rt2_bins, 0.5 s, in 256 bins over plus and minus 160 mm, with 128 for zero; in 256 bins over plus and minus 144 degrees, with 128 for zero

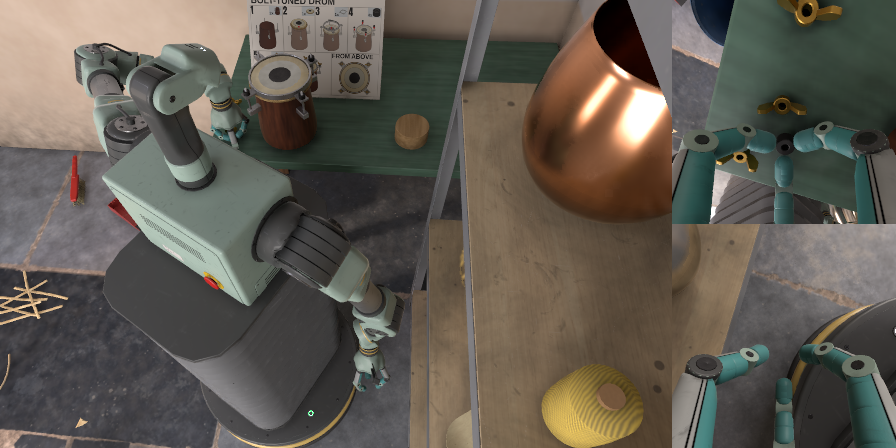R 88 -314 333, -34 -25 -91, -28 95 -15, 36, tips 0 -26 146, 22 13 147, -22 13 147. L 384 374 767, 0 0 -100, 99 -14 0, 20, tips 0 19 132, 15 -9 132, -15 -9 133. Base. Camera -224 -478 1839, 42 33 -85, 56 -83 -4

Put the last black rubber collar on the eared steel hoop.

0 128 128 128 128 128 128 191 128 128 128 128 128 128 128 128 128 128 128 127 128 128 128 255 128 125 127 124 130 126 132 130 126 128 128 128
